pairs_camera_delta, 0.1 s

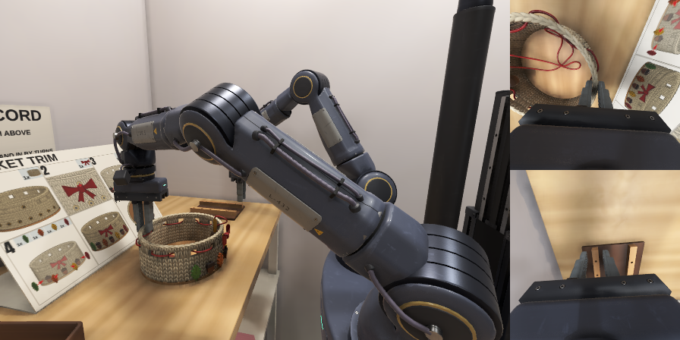R -52 104 977, 0 98 20, -22 19 -96, 29. L -271 139 624, 0 98 20, -100 -2 7, 11. Base. Camera 347, 1 -98 -20

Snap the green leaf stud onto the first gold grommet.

R: position x=+0 y=+0 z=+0 | L: position x=+0 y=-3 z=+13 rotation rx=+0.1 ry=+7.7 rz=+1.9 grip=-11 | base forward=+0 left=+0 turn_left=+0.0
